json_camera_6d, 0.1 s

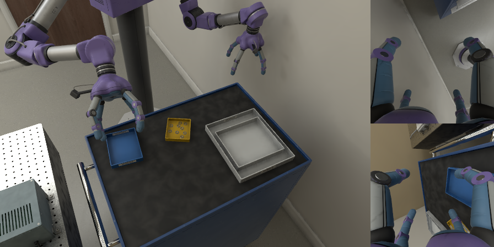R -206 22 854, 25 97 -5, 53 -10 84, 152, tips 0 -86 179, 86 0 179, 0 86 179, -85 0 179. L 317 -322 1414, -1 65 76, -68 55 -48, 195, tips 0 110 179, 110 0 179, 0 -110 179, -110 0 179. Camera 1756, 2 -65 -76
{"right": {"position": [-0.206, 0.022, 0.854], "rotation": [-0.808, 0.233, 0.541, 0.535, -0.097, 0.840], "gripper": 0.152, "thumb": [0.000, -0.086, 0.179], "index": [0.086, 0.000, 0.179], "middle": [0.000, 0.086, 0.179], "ring": [-0.085, 0.000, 0.179]}, "left": {"position": [0.317, -0.322, 1.414], "rotation": [0.734, 0.523, -0.434, -0.679, 0.552, -0.484], "gripper": 0.195, "thumb": [0.000, 0.110, 0.179], "index": [0.110, 0.000, 0.179], "middle": [0.000, -0.110, 0.179], "ring": [-0.110, 0.000, 0.179]}}

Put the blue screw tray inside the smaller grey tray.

{"right": {"position": [-0.209, 0.023, 0.854], "rotation": [-0.810, 0.230, 0.540, 0.532, -0.101, 0.841], "gripper": 0.153, "thumb": [0.000, -0.086, 0.179], "index": [0.085, 0.000, 0.179], "middle": [0.000, 0.086, 0.179], "ring": [-0.086, 0.000, 0.179]}, "left": {"position": [0.317, -0.322, 1.414], "rotation": [0.734, 0.523, -0.433, -0.679, 0.553, -0.483], "gripper": 0.195, "thumb": [0.000, 0.110, 0.179], "index": [0.110, 0.000, 0.179], "middle": [0.000, -0.110, 0.179], "ring": [-0.110, 0.000, 0.179]}}
